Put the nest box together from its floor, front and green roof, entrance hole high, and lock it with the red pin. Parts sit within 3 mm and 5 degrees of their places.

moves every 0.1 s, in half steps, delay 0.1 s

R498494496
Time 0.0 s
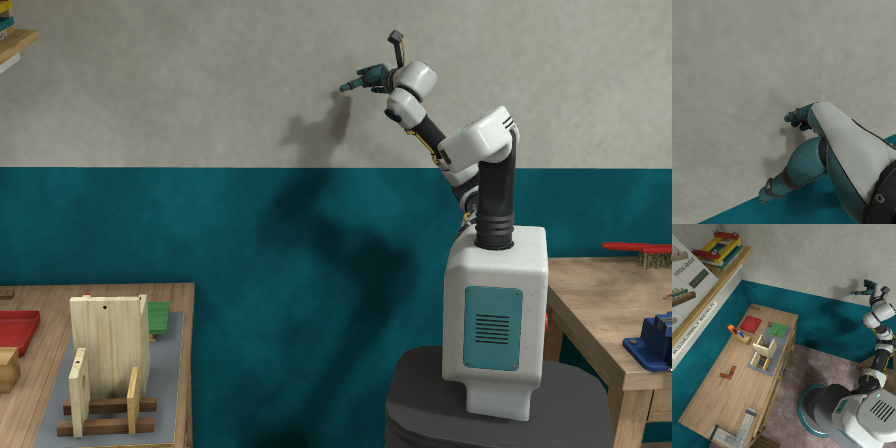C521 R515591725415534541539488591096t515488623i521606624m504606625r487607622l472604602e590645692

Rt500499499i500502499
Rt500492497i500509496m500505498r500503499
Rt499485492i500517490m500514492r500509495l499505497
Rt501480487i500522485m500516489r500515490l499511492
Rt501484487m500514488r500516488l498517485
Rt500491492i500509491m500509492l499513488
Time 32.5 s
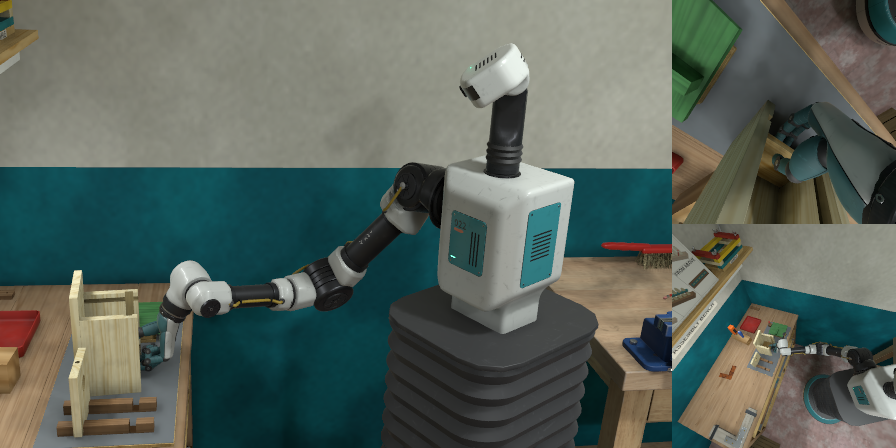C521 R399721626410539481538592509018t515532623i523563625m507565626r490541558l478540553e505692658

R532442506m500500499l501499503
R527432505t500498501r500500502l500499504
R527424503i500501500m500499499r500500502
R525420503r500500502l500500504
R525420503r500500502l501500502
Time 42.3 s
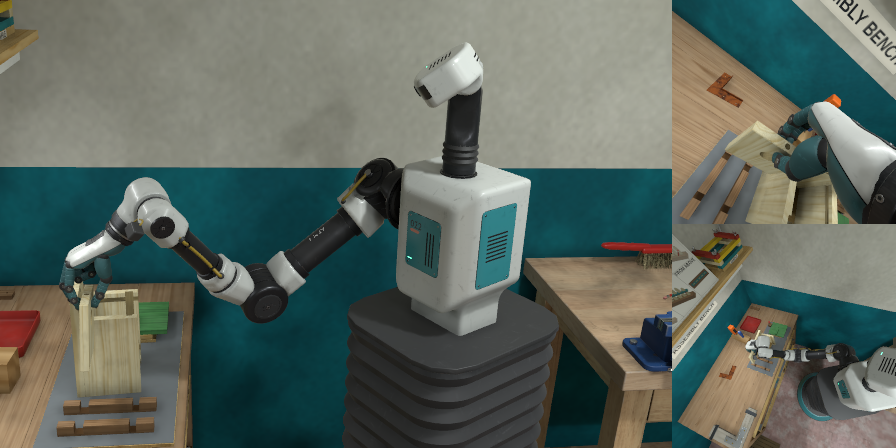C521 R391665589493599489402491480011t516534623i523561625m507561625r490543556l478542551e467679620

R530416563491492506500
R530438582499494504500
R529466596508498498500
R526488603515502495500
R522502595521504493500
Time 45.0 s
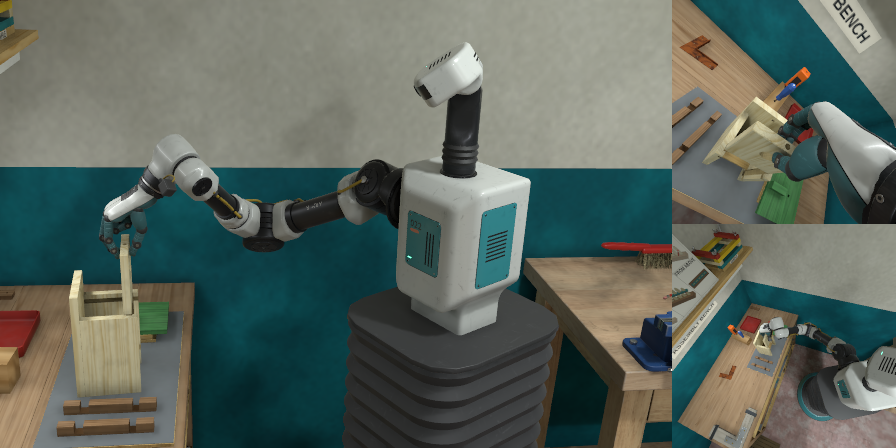C521 R399662623498600505402499480011t516534623i523561625m507561625r490543556l478542551e467665671

R502496500500500502500
R504498499
R504500499
R504502499
R502502500
R502502498498500500500
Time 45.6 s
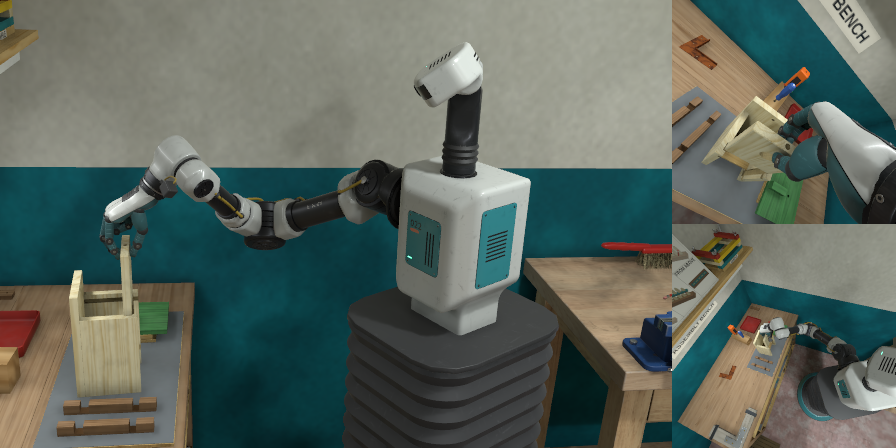C521 R399663624497600505402498480011t516534623i523561625m507561625r490543556l478542551e468665673

R502504498
R502506498
R502508498
R502508498
R502508498
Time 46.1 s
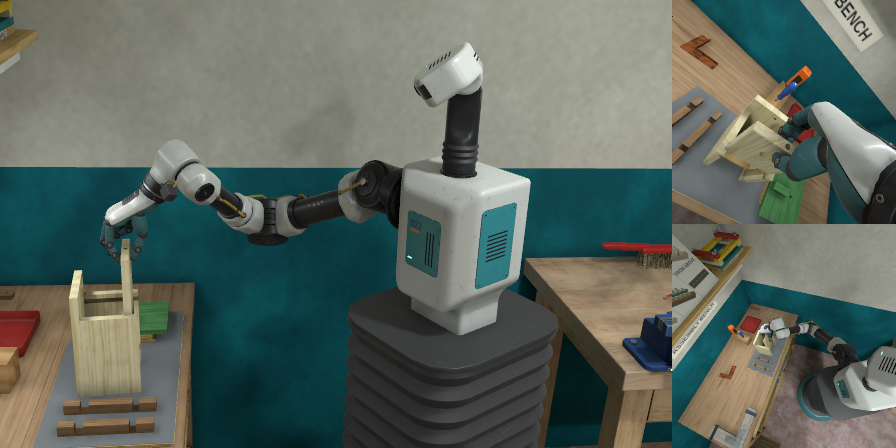C521 R399665624497600504402498480011t516534623i523561625m507561625r490543556l478542551e469664676

R502508498
R502508498
R502508498
R502510498
R502508498
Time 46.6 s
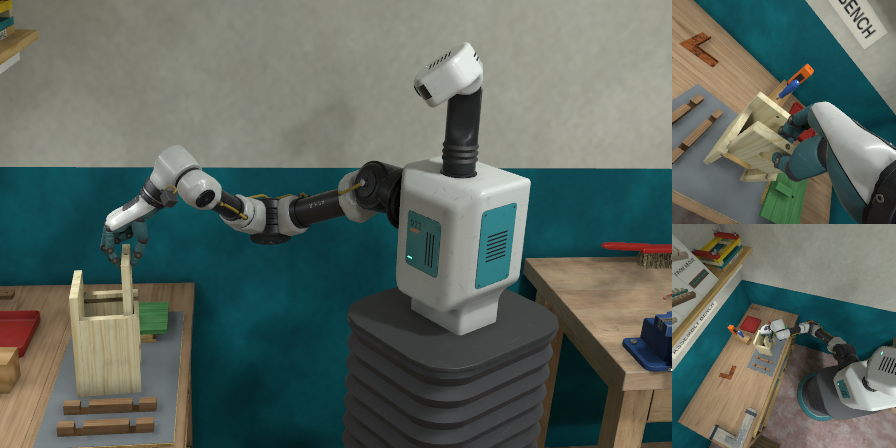C521 R399669624497600504402498480011t516534623i523561625m507561625r490543556l478542551e471664677

R502504498
hold
hold
hold
R502508498
R502522498
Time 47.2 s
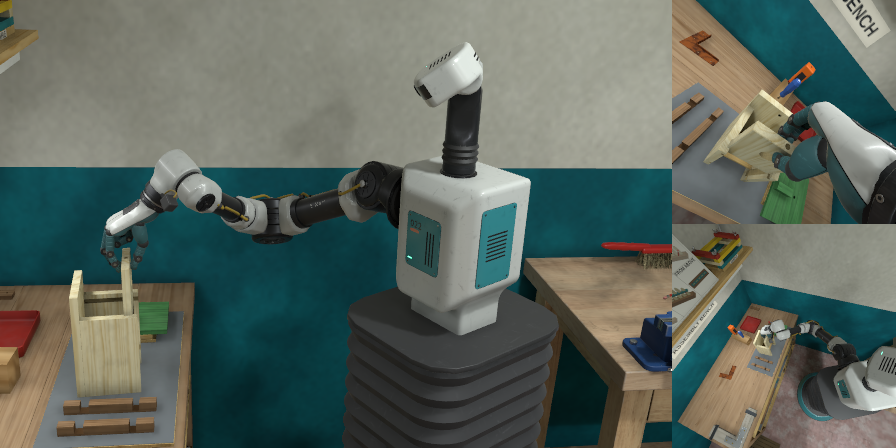C521 R399670624497600504402498480011t516534623i523561625m507561625r490543556l478542551e471664678

R502542498
R503554497502500502500
R503562495
R501562496
R502558498
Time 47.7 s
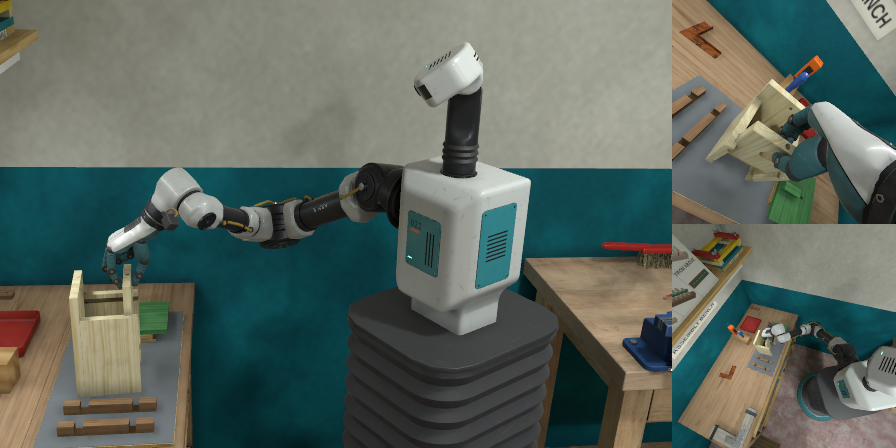C521 R399684624497600505402498480011t516534623i523561625m507561625r490543556l478542551e476671678

R502554498
R502548498
R502544498
R502536498t502514495i500494498m499493497
R502530498
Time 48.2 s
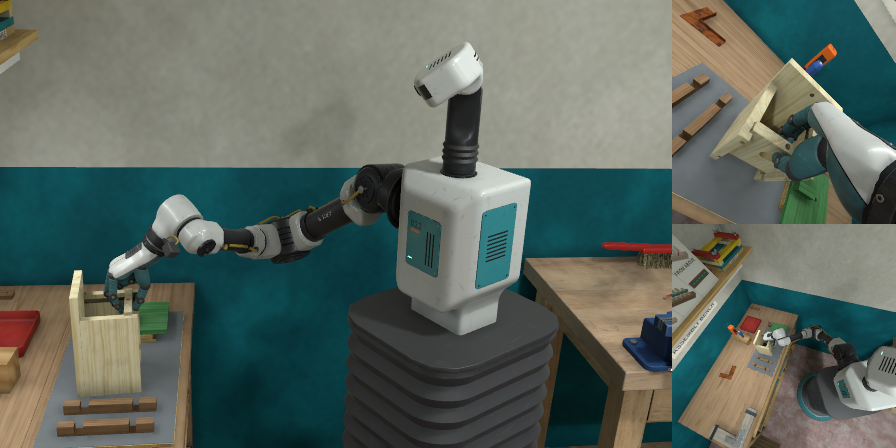C521 R399696624497600505402498480011t516534623i523561625m507561625r490543556l478542551e481677677

R502524498
R502520498
R502510498
hold
hold
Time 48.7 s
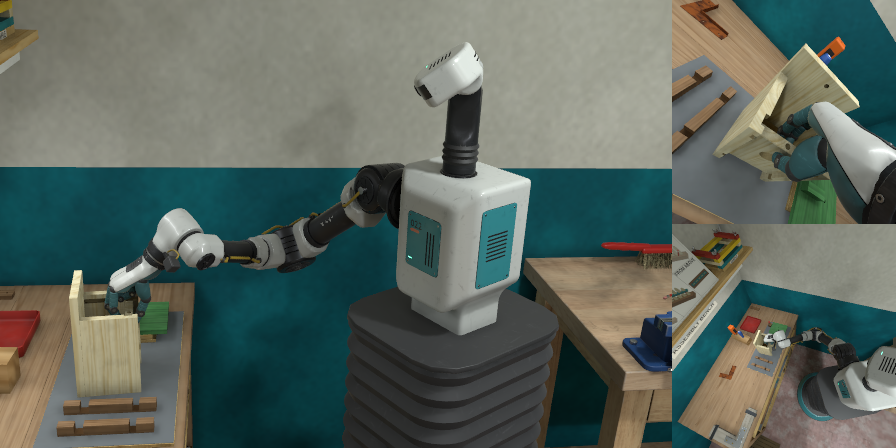C521 R399701623496600505402498480012t516534623i524561625m506561625r490543556l478542551e483680676

Rt501507498i499497499m500497499
Rt500499500i500499500m500499500
Rt500498500i500502500m500502500
R502500498t500496500i500504500m500504500
Ri500504500m500504500
Ri500504500m500503500
Rt500498500m500502500r500499502l500500503
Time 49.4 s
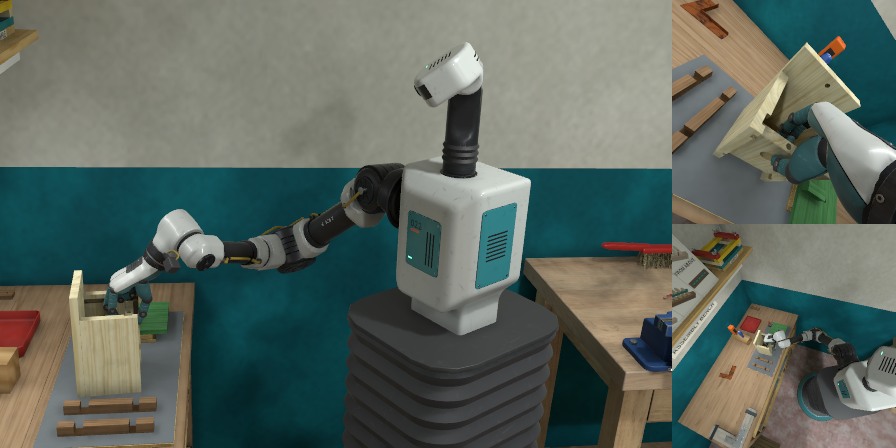C521 R399701623497600505402498480021t516530623i524566625m506566625r490543556l478542551e483680676

Rt499497501r500498506l501498505
R502482498t499492501i500506500m500506500r500499504l501497506
R502460498r500499506l500499503
R502440498r500499505l500500502
R502432498l500500502
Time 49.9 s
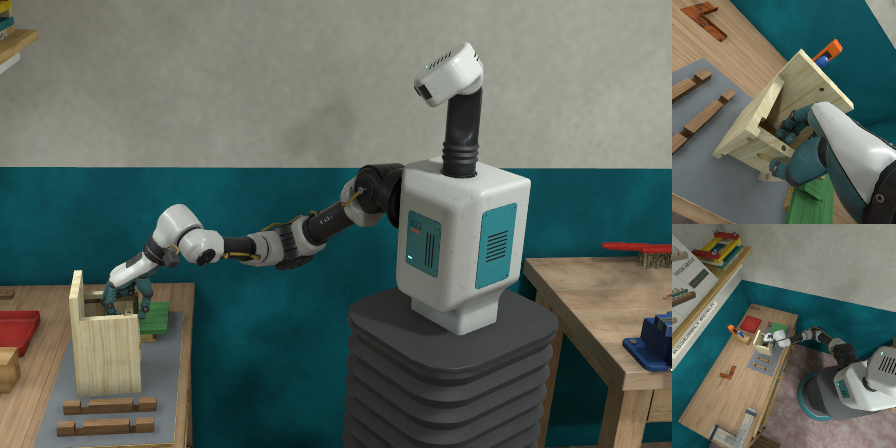C521 R399695623497600505402498480035t515522624i524572625m506572625r490541564l478540557e481677677

R502432500r500500502
R502432498r500500501l501500501
R502446498l501500501
R502470498
hold
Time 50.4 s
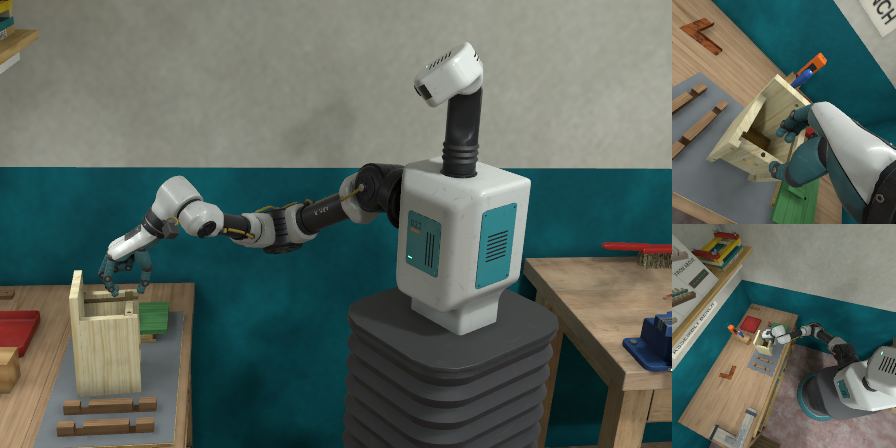C521 R399682624497600505402498480036t515522624i524572625m506572625r490540566l479540559e476670679

R502496498
hold
B500500499
B500500490
B500499476
B501499467
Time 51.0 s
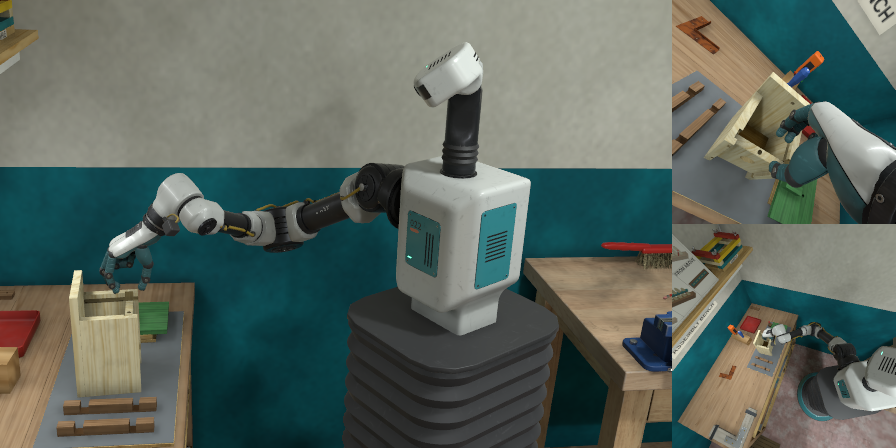C521 R400682629497600505401498484036t515522624i524572625m506572625r490540566l479540559e478670681

B501499470
B500500484
hold
hold
hold
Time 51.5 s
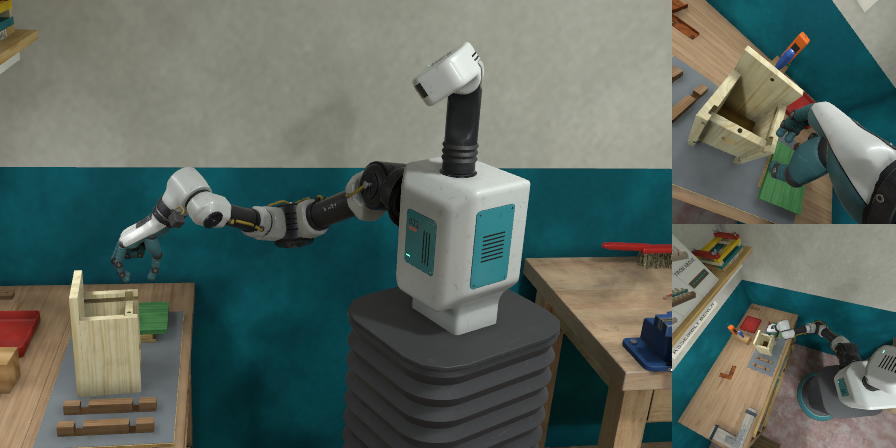C521 R402682638497600505401498489036t515522624i524572625m506572625r490540566l479540559e483670686

hold
hold
hold
hold
hold
R485498511496500495500t500493500i499507500m500508500
